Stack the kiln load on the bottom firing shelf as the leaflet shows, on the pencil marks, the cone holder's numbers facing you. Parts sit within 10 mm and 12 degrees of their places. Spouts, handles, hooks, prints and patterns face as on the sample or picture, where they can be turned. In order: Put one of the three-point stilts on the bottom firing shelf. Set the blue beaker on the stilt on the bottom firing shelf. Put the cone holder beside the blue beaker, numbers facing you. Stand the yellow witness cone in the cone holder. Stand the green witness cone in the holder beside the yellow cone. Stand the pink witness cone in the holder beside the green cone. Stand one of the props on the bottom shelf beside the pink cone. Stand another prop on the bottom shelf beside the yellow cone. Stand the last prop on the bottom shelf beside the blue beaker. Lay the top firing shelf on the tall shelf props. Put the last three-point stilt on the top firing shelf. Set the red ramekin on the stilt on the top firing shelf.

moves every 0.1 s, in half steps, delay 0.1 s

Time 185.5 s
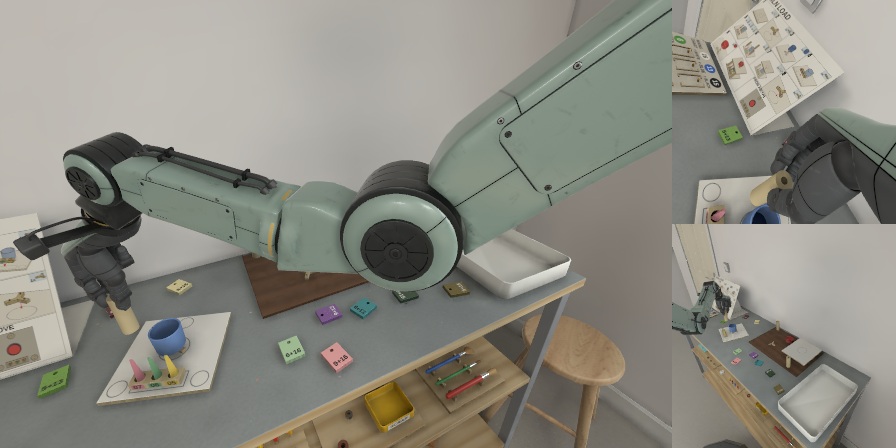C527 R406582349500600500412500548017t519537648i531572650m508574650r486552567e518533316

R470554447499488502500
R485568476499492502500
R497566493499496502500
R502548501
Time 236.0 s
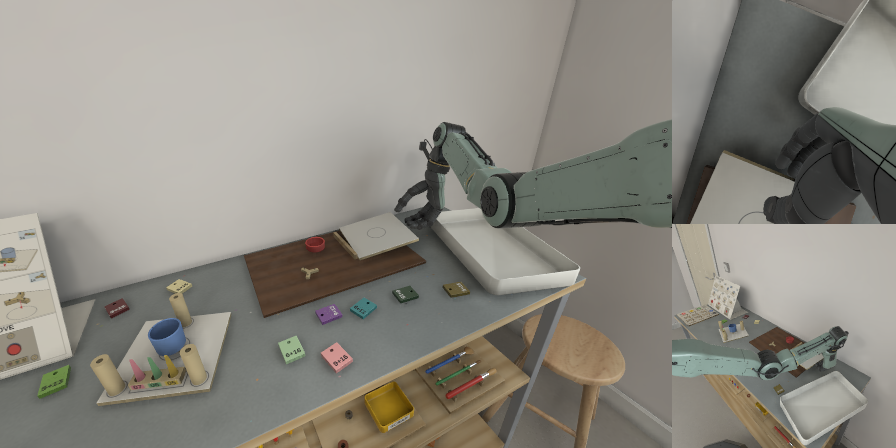C527 R556607469422562494562579505038t519527649i527584650m505585650r484585645e585559382

Re501524506
Re501522506
R500500500e501518506
Re499512504
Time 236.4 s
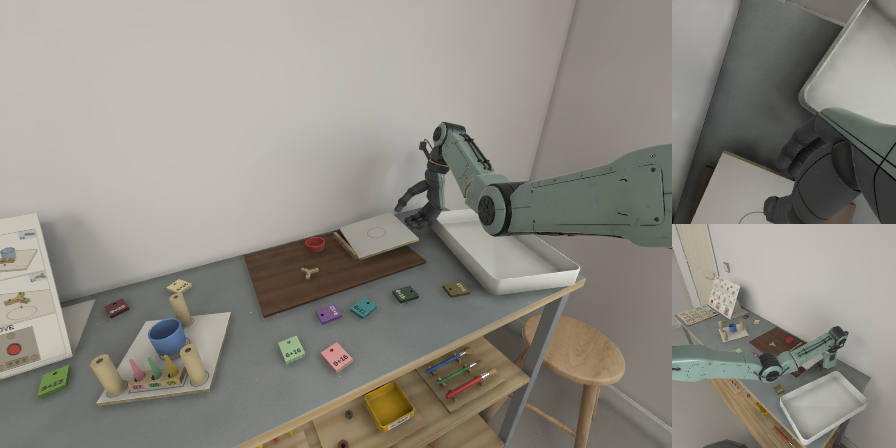C527 R556607469422562494562579505038t519527649i527584650m505585650r484585645e585564383

R500500500
hold
hold
hold
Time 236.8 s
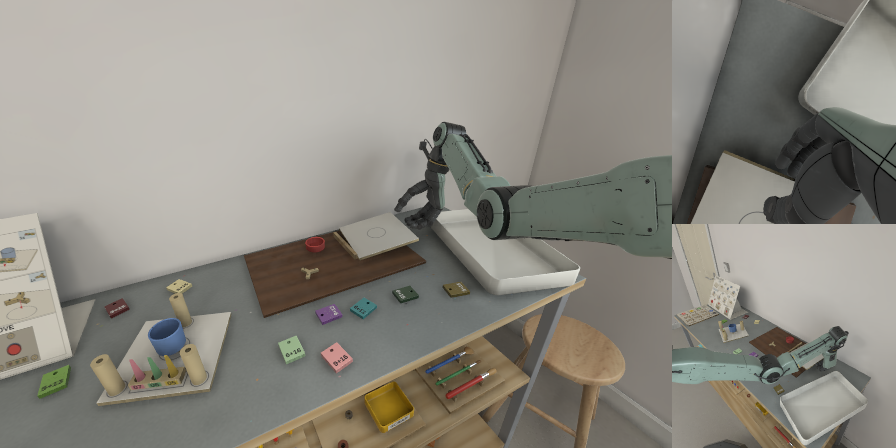C527 R556607469422562494562579505038t519527649i527584650m505585650r484585645e585566383

R500514500499500502500
R499528502499500504500
R499530502499500504500
R497522501499500504500
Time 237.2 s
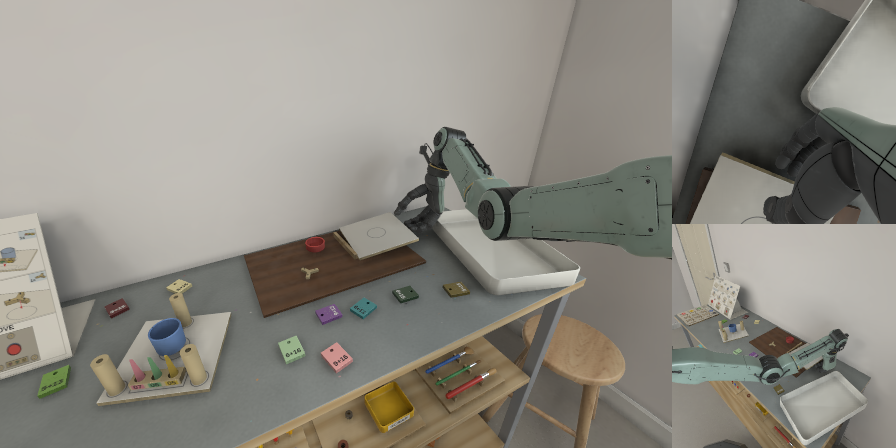C527 R555611470420560493560580505038t519527649i527584650m505585650r484585645e586566383

R493514500
R487506498
R478502497
R469500496
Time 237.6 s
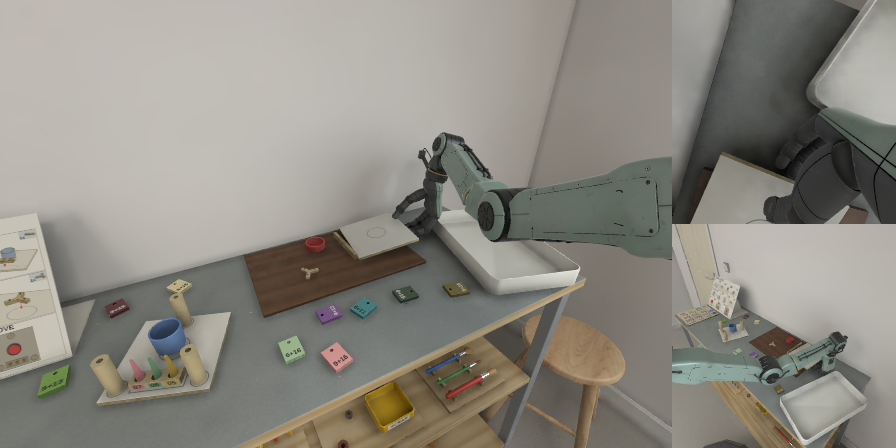C527 R553613470419559493559581504038t519527649i527584650m505585650r484585645e585567383

R463500498
R463500498
R473500497
R487500498
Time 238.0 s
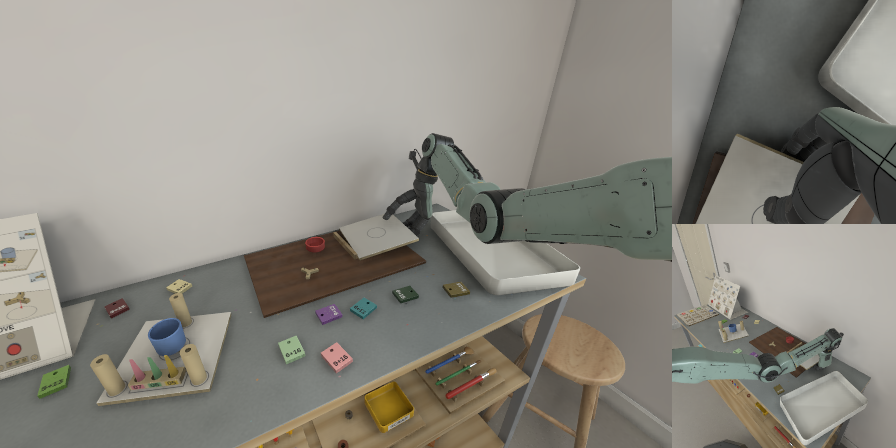C527 R546613469420559493559581504038t519527649i527584650m505585650r483586645e582567382

R494500498
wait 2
R500498500
Rr501499500
hold
R500498500499500504500t500504500m500497500
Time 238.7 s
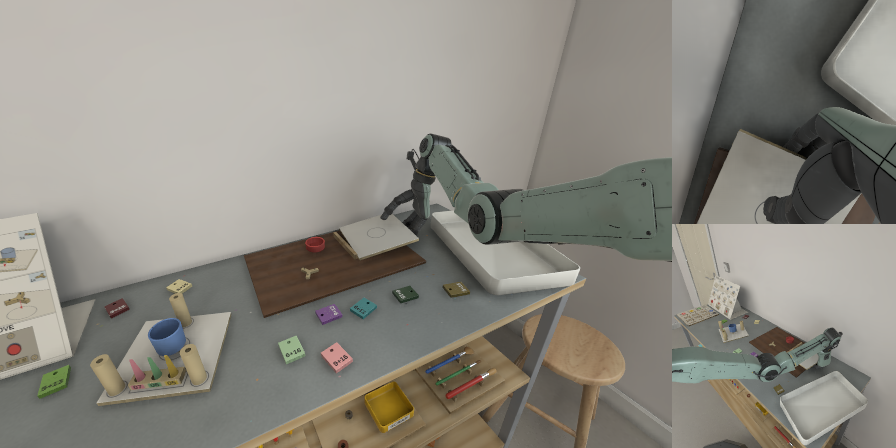C527 R544613469419559493559581504038t519527649i527585650m505585650r484586646e581567382

R500498500500500512500t500505500m500495500r499500500
R503496499500500514500t500505500m500495500
R503494499499500516500t500504500m500501500
R503494499497500515500t500504500m500501499r500499500
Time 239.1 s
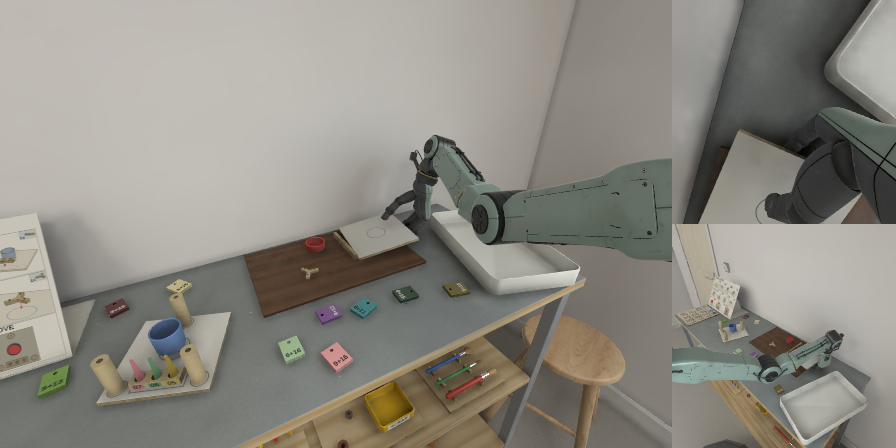C527 R544613469416553493553585504033t520532649i527585650m505583650r483586646e583568382

R503494499497500515500t500504500
R503496499500500514500t500504500
R503496499500502514500t500504500m500499500
R503494499498502513500t500504500
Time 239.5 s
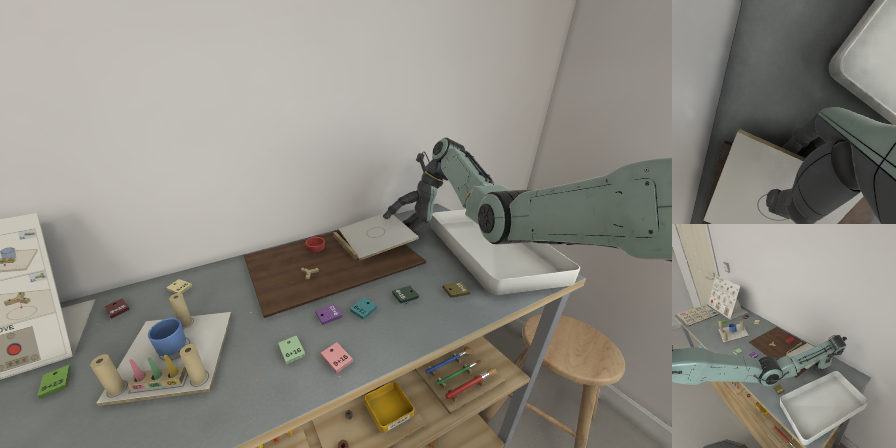C527 R545612469410543493543590504029t520537649i527585650m505586650r483587646e586568382

R503494499498500513500t500503500
R504496501498500513500t500503500
R504496501498500513500t499503500
R504496501498500513500t499503500
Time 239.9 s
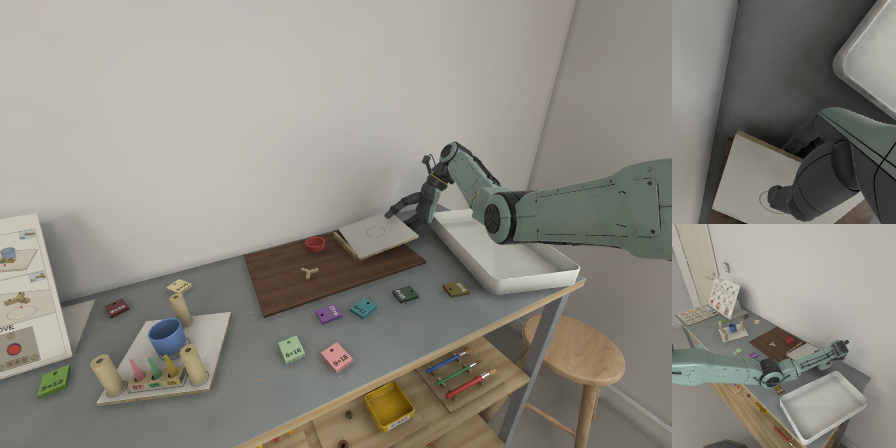C527 R545611469406533493533594502026t520541649i527585650m505586651r483587646e589568382

R506496499500500512500t500503500
R506496499500500512500t500503500
R504498498500500512500t500503500
R503496499498500511500t500503500
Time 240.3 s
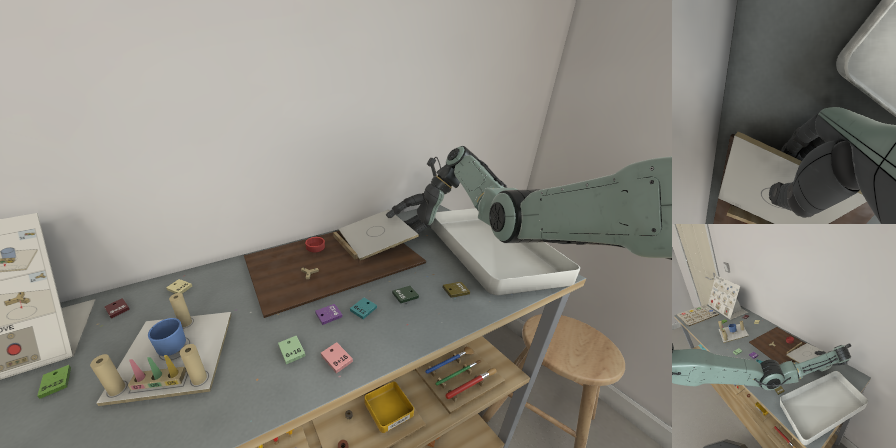C527 R546610469403524492524597502022t520545649i527586650m505586651r483587646e592568382

R503496499498500511500t500503500
R504496501499500509500t500503500
R504498501499500509500t500500499m500498499
R503496499499500509500t501508497i500493499m500495499r501497499
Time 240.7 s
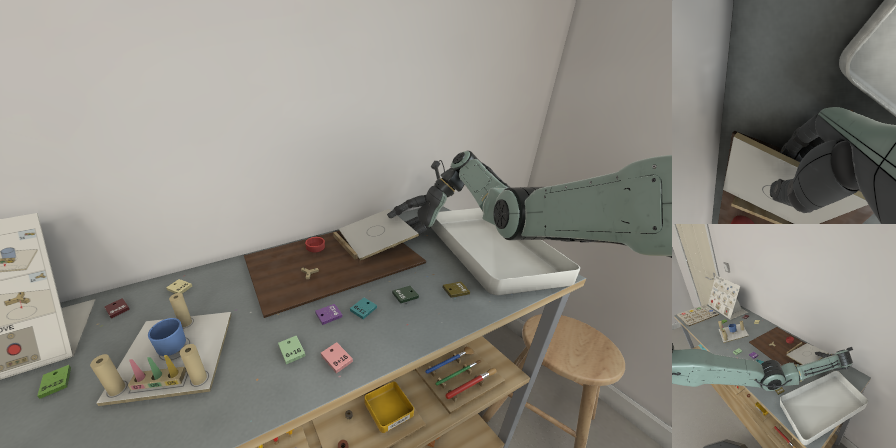C527 R546609469402516492516599501019t520548649i527586650m505586651r483587646e594566383

R503496499499500509500t502521491i499486497m500491497r501495499
R503496499500500507500t504532484i499478494m500487496r501494498
R503498499500500507500t504528484i499480493m500489496r500495499
R503498499500500507500i500479493m501488496r500495499
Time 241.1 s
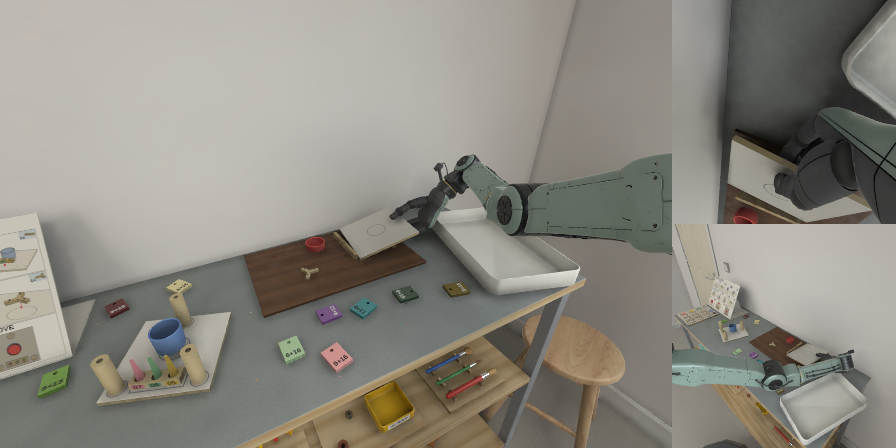C527 R547608469401509492509600501005t520558645i527581650m505583650r484584645e595565383

R503496499498500506500t504526485
R501496498498500506500m501489496
hold
R501498498
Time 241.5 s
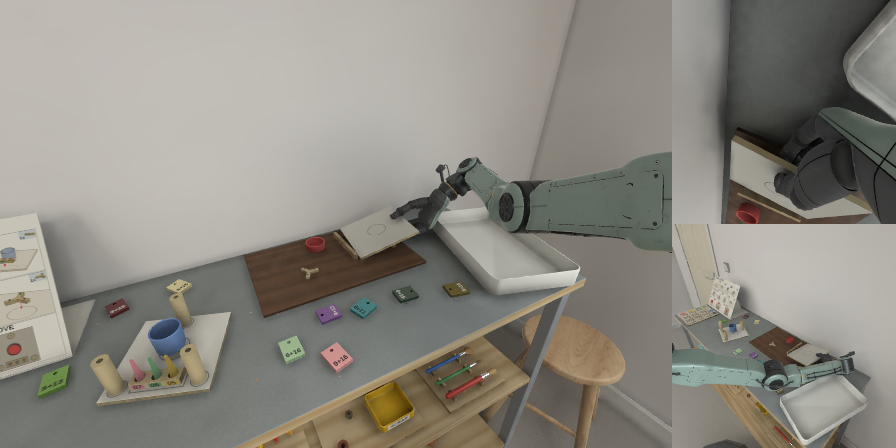C527 R547608469400505492505600500004t521558645i527581649m506582649r484583645e596564384

hold
hold
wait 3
R499494497
hold
